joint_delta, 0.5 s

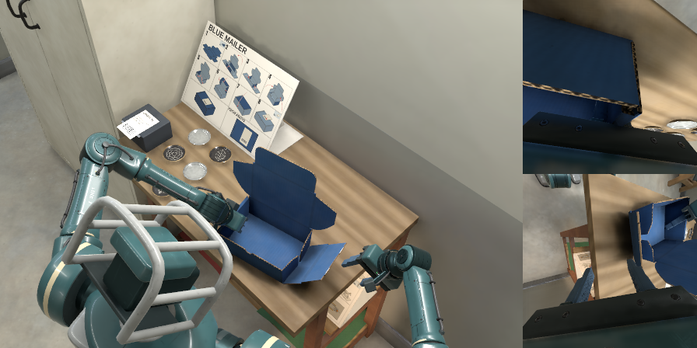R joints 80 66 -82 94 117 -71 27, 476 -262 100, 5 57 -82, 5 82 58, 60. L joints 104 30 -125 110 59 -55 90, 506 114 23, 49 -4 -87, 7 100 0, 9. Torso joints 302. Base. Camera -268 -408 1340, 56 32 -76, 49 -87 0

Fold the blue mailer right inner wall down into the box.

R508445504537465534604500 L489499495501468502521498
